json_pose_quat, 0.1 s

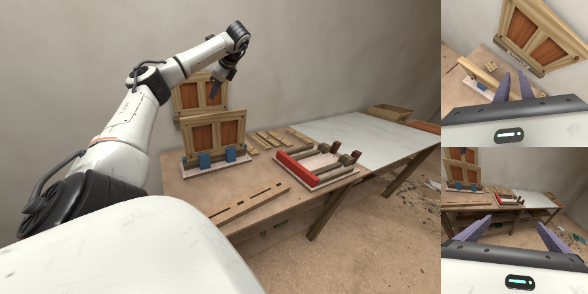R 375 -335 420, 65 66 -38, 75 -64 18, 128. L 470 673 380, 3 64 -77, 79 46 41, 23. Base. Head 57 33. Camera 119 75 544, 46 70 -55, 84 -55 0
{"right": {"position": [0.375, -0.335, 0.420], "rotation": [0.165, -0.730, -0.394, -0.534], "gripper": 0.128}, "left": {"position": [0.470, 0.673, 0.380], "rotation": [0.136, -0.420, -0.842, -0.310], "gripper": 0.023}, "base": [0.000, 0.000, 0.000], "head": [0.994, 0.577]}

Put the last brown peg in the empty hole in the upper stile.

{"left": {"position": [0.449, 0.696, 0.374], "rotation": [0.100, -0.366, -0.879, -0.290]}}
